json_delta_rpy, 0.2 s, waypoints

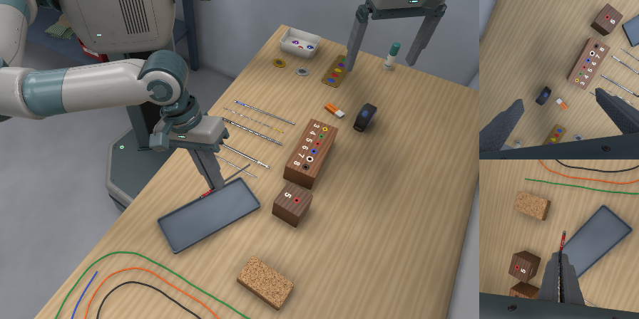R 641 207 163, 23 26 -94, -50 -79 -35, 4. L 473 582 304, 0 0 -100, 0 -100 0, 128. Camera 1047 192 816, -57 9 -82, 14 99 1

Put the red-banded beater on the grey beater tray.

{"right": {"position": {"x": 1.0, "y": -24.1, "z": -23.0}, "rotation": {"roll": 1.6, "pitch": 8.9, "yaw": -7.4}, "grip": 0.00}, "left": {"position": {"x": -0.1, "y": 0.0, "z": 0.0}, "rotation": {"roll": 0.1, "pitch": 0.0, "yaw": 0.0}}}
